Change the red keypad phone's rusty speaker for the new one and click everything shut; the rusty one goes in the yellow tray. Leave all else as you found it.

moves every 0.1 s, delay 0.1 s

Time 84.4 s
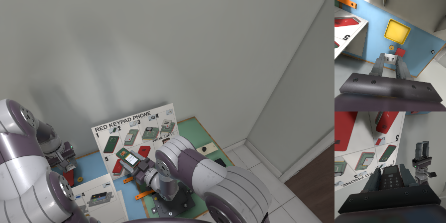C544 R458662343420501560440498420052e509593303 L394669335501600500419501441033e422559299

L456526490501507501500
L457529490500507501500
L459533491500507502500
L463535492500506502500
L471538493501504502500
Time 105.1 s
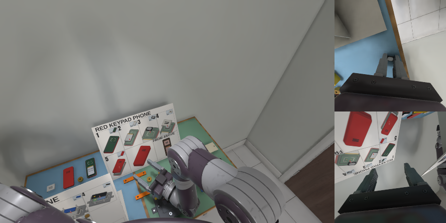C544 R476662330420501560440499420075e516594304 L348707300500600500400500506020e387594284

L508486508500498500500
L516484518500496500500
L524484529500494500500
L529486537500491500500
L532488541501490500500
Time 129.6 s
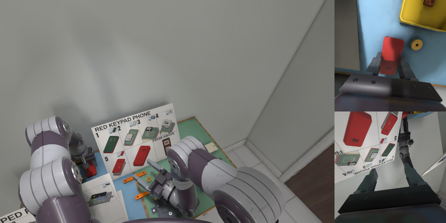C544 R475662330420501560440499420075e516594304 L399705355499600500410499456048e419590320

L501496499
hold
hold
hold
L501500500
hold
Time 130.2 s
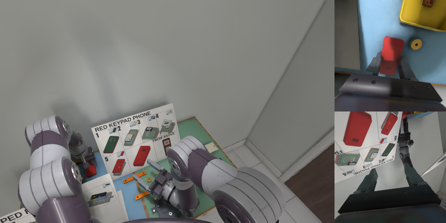C544 R476662330420501560440499420075e516593303 L399705354499600500410499456048e419590320

L501500499
L501500499500500500510
L501500499500500500509
hold
hold
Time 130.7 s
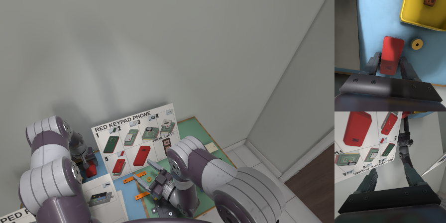C544 R476662330420501560440499420075e516593303 L399705355499600500410499456057e419590320

L501497499500500500513
L501486499
L500475500
L498470504
L497472508
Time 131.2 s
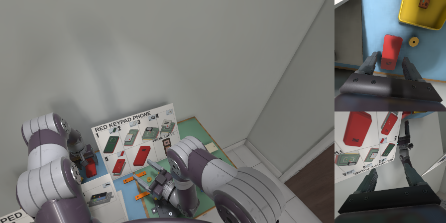C544 R476662330420501560440499420075e516594303 L399698355499600500410499456070e420586319

L496478509
L497486508
L499493504
L500497501
hold
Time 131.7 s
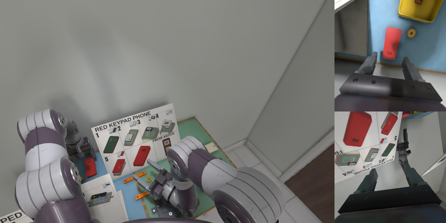C544 R476662330420501560440499420075e516594303 L397690359499600500410499456070e421582318

hold
hold
hold
hold
hold
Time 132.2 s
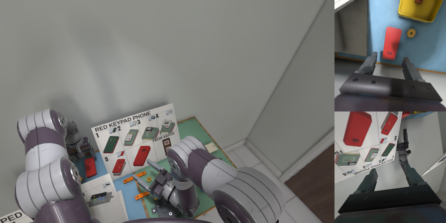C544 R476662330420501560440499420075e516593303 L397690359499600500410499456070e421582318

hold
hold
hold
hold
hold
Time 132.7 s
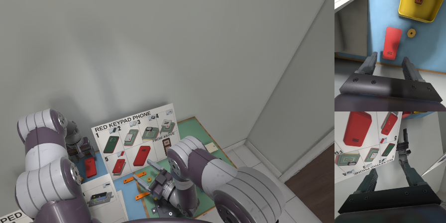C544 R476662330420501560440499420075e516594303 L397690359499600500410499456070e421582318

done
